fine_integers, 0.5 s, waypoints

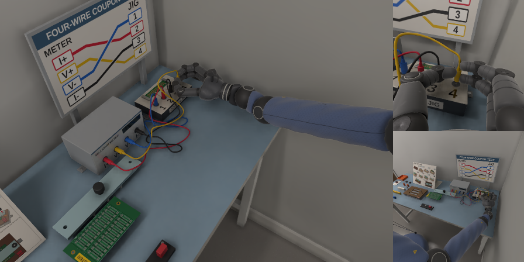R 980 -602 71, 90 44 -1, 44 -89 10, 5, tips 0 -15 158, 15 12 159, -15 13 160. Base. Camera 230 -89 759, 53 -43 -73, -63 -78 0
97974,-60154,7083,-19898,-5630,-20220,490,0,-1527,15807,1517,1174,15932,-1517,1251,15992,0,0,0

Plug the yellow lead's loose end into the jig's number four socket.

97936,-60223,6980,-19892,-5711,-20290,0,0,-944,15544,1517,810,15749,-1517,770,15753,-2,5,3
